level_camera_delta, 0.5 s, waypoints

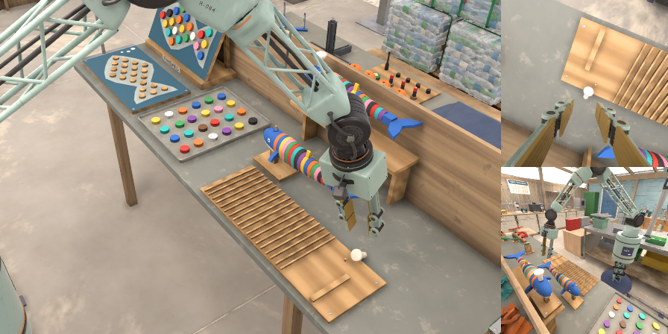R 270 909 889, 24 97 11, -76 12 64, 52. Base. Camera 1027, 0 63 77, 100 0 0

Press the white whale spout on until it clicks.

R501547495516529502500 B500500500
